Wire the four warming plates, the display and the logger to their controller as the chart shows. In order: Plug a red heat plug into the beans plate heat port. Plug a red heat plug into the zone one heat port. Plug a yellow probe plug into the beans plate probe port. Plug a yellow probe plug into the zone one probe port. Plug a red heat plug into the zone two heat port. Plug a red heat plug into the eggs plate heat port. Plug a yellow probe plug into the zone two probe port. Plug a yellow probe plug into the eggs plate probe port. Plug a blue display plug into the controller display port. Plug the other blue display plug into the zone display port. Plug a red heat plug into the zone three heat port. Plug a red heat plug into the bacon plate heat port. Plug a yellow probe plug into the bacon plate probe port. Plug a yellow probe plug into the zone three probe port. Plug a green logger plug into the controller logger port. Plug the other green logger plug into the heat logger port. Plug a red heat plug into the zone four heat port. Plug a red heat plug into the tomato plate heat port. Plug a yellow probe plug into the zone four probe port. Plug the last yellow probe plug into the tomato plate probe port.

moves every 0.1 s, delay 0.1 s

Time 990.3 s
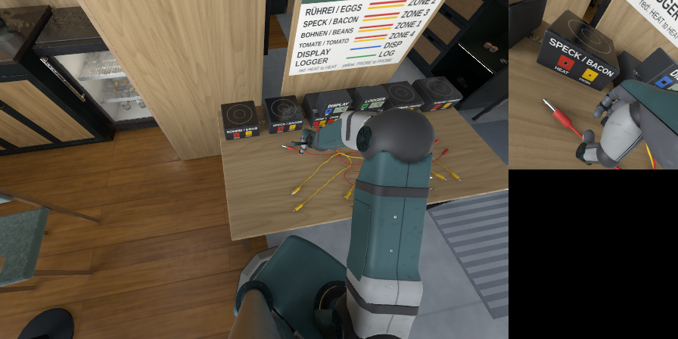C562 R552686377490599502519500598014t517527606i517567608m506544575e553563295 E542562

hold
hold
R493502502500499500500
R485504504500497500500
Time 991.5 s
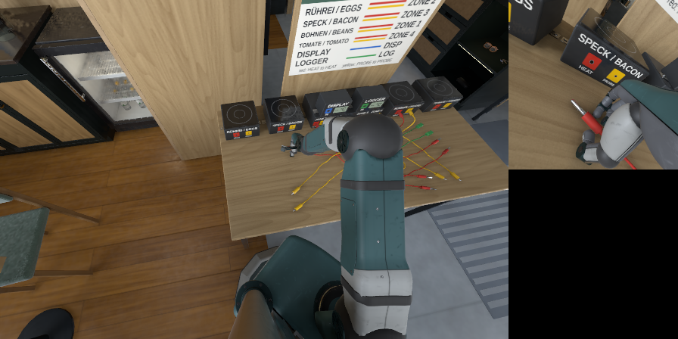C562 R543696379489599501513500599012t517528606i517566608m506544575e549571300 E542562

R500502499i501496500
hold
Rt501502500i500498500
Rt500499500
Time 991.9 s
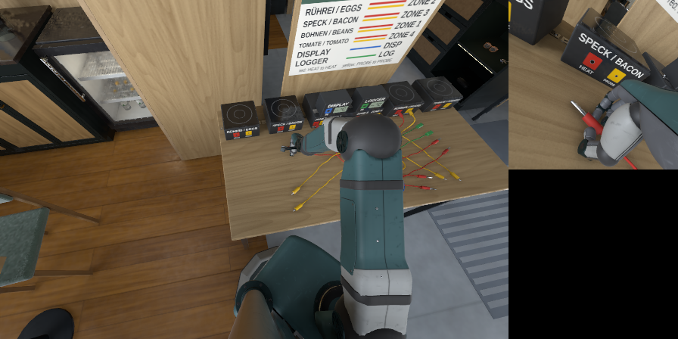C562 R543696379489599502513500599005t517532606i519561608m506543575e549571300 E542562

Rt501505497i501493497m500500498
Rt501511495i502488494m500500497
Rt502513494i503487493m500500497
Rt501509496i501491495m500500497
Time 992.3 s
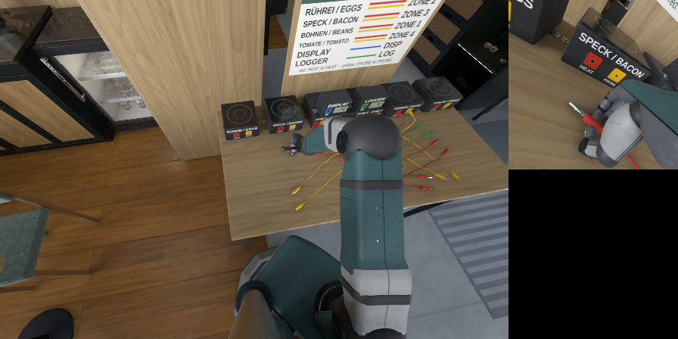C562 R543696379489599502513500599002t518534605i519558606m506544573e549571300 E542562

Rt501508497i499492497m500500497
Rt502505499i496495498m500500497
R500501500501505503500t502503499i500496499m500500497
R501502500502511508500t501502499i500497499m500500497
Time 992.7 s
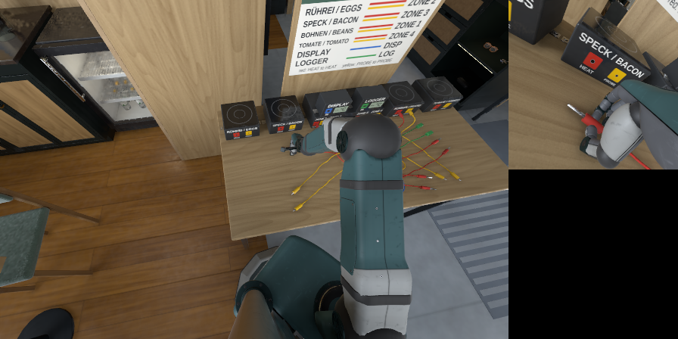C562 R543696379489599502513500599001t517534605i519557607m506544569e549571300 E542562

R501502499503517513500t501501499i500498499m500500497
R500502499505521517500t501500500i500498500m500501498
R500502499507522519500t500499500m500501500
R501503499509521518500i500499500m500500502
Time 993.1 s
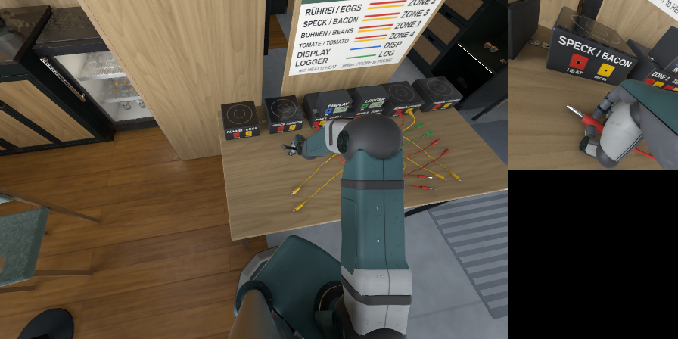C562 R542696379473596511536499593002t518534606i518559607m506544566e550571300 E542562

R501503499508515515500t500499500m500499503
R501503499505510510500t500501500i500498499m500499504
R501503499502505505500t501507498i501493497m500500502
Rt502513494i503487493m500501500
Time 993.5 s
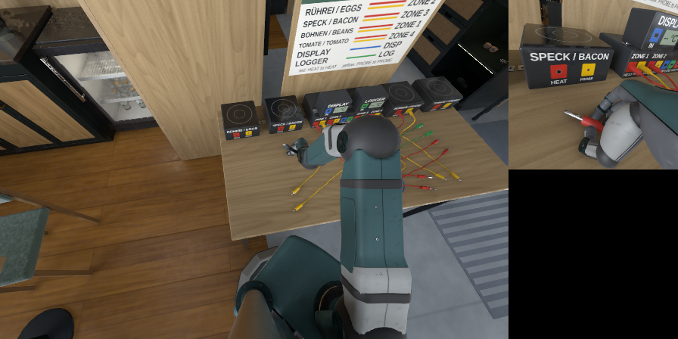C562 R542696380457585530557500582003t518533606i518558607m506543569e550573301 E542562

Rt502517491i503484490m500500497
R500502500m500500497
Rt502517492i503484491m500500497
Rm500500497
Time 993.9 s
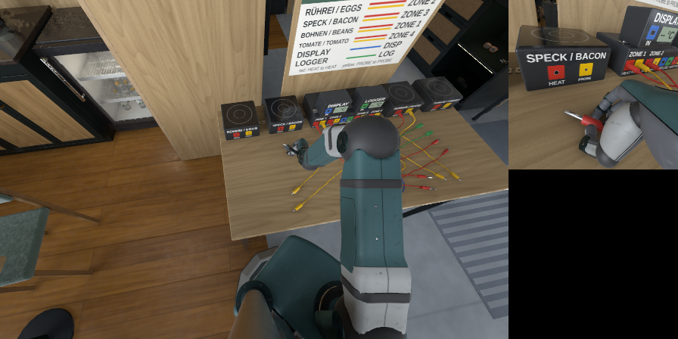C562 R542696380457585530558500582000t518535605i520557607m507544566e550573301 E542562

hold
hold
R499494500t502516491i503484490m500501499
R499485500500501501500
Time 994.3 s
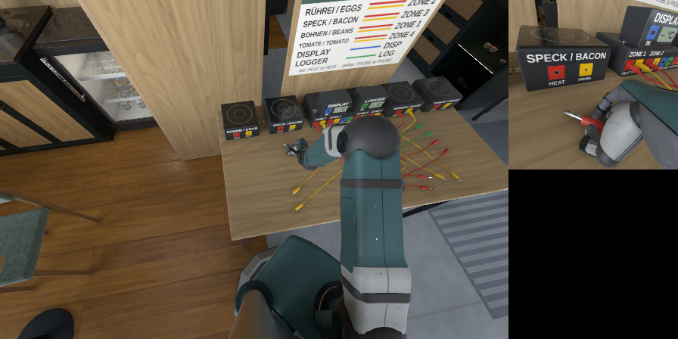C562 R542696380457585530558500582000t518535605i519557607m507544564e550573301 E542562

R497478499500501502500
R493476498499502504500
R483474498496504508500t502515492i503485491m500501499
R474471497494507512500t501511495i502489494
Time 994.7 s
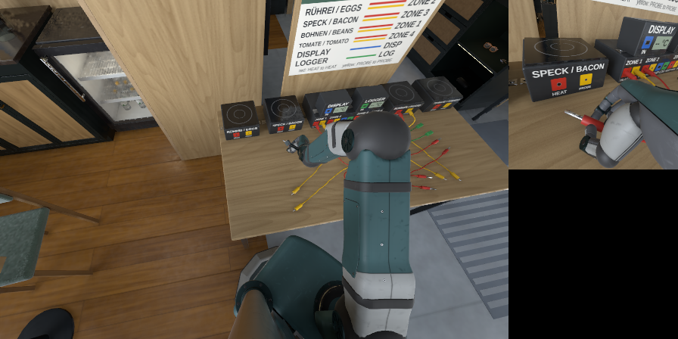C562 R540687379455584531559502580001t518535605i519557607m507545563e549567297 E542562

R467470495492509514500t501507497i502492496m500501499
R463473494490511516500
R458481494489512517500i502491495
R453489493488514517500i501492496
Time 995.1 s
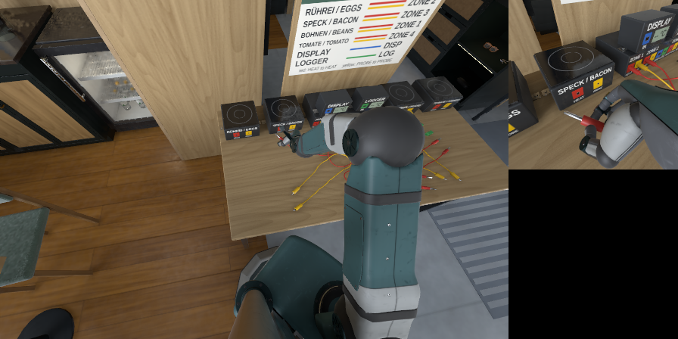C562 R524674377440575529568528568002t518534606i519557608m506546562e542556289 E542562

R451496493487515516500t501508496i501491495m500499500
R450499493486516515500t501510495i501489494
R450501492486516513500t502512494i502488492
R450501492486516512500t502514493i503486491
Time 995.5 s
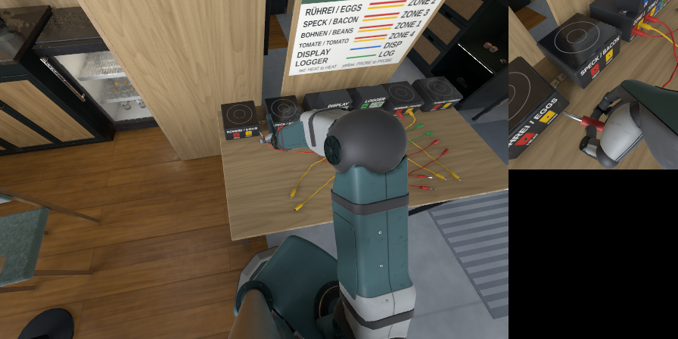C562 R505672375431566530571553546002t518534606i518557608m507545562e535556287 E542562

R453503493487516510500t502515492i503485490
R458506496488515508500t502511494i503488493
R469514501492511505500t501507497i501492496
R481521505495506503500
